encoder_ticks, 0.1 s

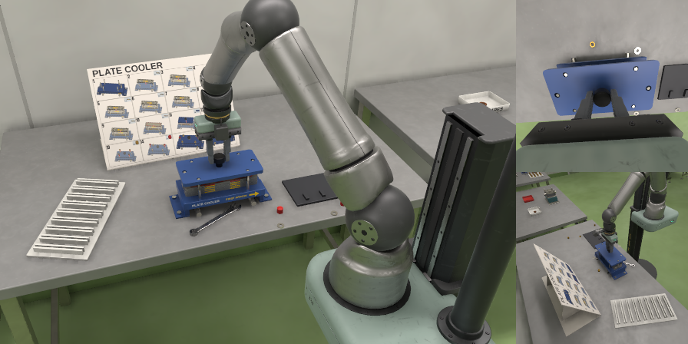R joints 57 38 -21 99 18 47 3, 196 -512 137, 0 0 -100, -100 0 0, 31. Torso joints 573. Camera 461 558 856, -27 -77 -57, -95 32 2
2700,2477,1804,3175,2255,2580,2078,31,573

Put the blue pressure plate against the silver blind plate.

2699,2476,1804,3179,2255,2577,2078,0,573
